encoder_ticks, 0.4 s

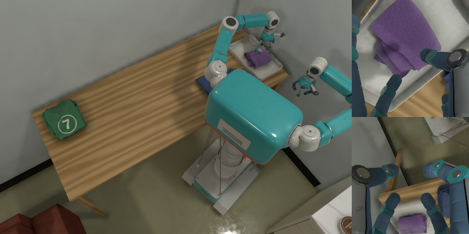R joints 90 43 -57 119 103 -102 -6, 342 -101 1054, 0 0 -100, -19 98 0, 42, tips 0 -28 124, 28 0 123, 0 28 123, -28 0 123. L joints 85 49 -81 65 -77 82 -73, 579 268 938, -3 -10 -99, -26 -96 10, 36, tips 0 25 123, 75 0 122, 0 -25 123, -75 0 123. Torso joints 428. Base. Camera -748 -201 2351, 34 33 -88, 69 -72 0
3067,2540,1401,3397,3218,889,1985,42,0,-28,124,28,0,123,0,28,123,-28,0,123,3020,2611,1124,2789,1175,2979,1212,36,0,25,123,75,0,122,0,-25,123,-75,0,123,428,0,0,2048

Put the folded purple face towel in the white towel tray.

3067,2540,1401,3398,3218,889,1985,42,0,-28,124,28,0,124,0,28,123,-28,0,123,2994,2604,1120,2764,1166,2958,1184,36,0,25,123,75,0,122,0,-25,123,-75,0,123,428,0,0,2048
